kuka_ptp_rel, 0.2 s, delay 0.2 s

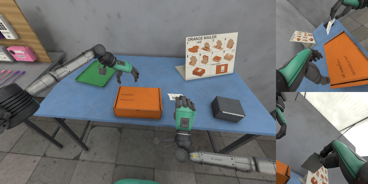R joints 44 47 -100 106 -79 -94 120, 461 -150 164, 98 -6 -19, 19 1 98, 0, tips 15 44 123, 20 54 125, 4 56 124, -12 50 121, -27 53 109. L joints 65 33 -61 69 93 -62 -57, 592 105 155, 13 -6 -99, -22 97 -8, 75, tips 15 -2 125, 21 -91 125, 4 -93 125, -13 -91 121, -28 -94 107. Torso joints 327. Base. Head 5 44. Camera 104 6 584, 69 6 -73, 8 -100 0

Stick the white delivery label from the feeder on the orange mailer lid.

R: PTP_REL {A1 0.70, A2 -8.65, A3 1.21, A4 -5.03, A5 2.07, A6 1.34, A7 -2.83}
L: PTP_REL {A1 1.06, A2 -0.50, A3 -0.83, A4 -0.38, A5 -0.79, A6 -1.50, A7 1.73}
L: GRIP(61.3)
L: SET_thumb({thumb_x 0.0, thumb_y -3.2, thumb_z 0.1})
L: SET_index({index_x 0.0, index_y 2.9, index_z 0.0})
L: SET_middle({middle_x 0.0, middle_y 3.1, middle_z 0.0})
L: SET_ring({ring_x 0.0, ring_y 2.6, ring_z 0.0})
L: SET_little({little_x 0.1, little_y 6.1, little_z 0.8})
SET_torso({t1 -0.9})
